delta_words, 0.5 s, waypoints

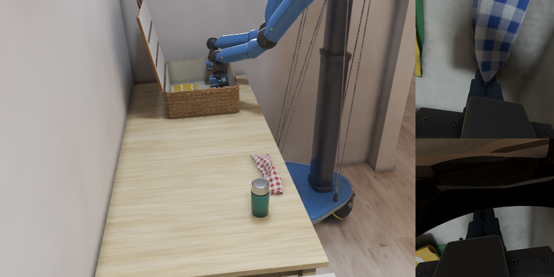R -10 892 2138, 0 100 0, 100 0 9, 7. L 12 892 1900, 0 100 0, 100 0 9, 7. Base. Camera 926, -3 52 86, 100 6 0

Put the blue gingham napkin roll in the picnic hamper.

R right 9 down 4 tipaway 0 close 3 L right 9 down 3 away 1 tipaway 0 close 3
